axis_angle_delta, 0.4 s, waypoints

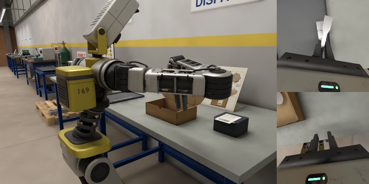R 346 -216 141, 17 0 -99, 0 -100 0, 30. L 472 500 84, 37 -12 -92, -33 -94 -1, 12. Base. Camera -353 -831 431, 58 78 -23, 80 -60 -2

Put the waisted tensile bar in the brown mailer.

right position: 0.0 0.0 0.0
left position: -0.4 -14.7 2.1; rotation: -0.01 0.01 -1.00 23.7; gripper: 0.0
base: 0.0 0.0 0.0
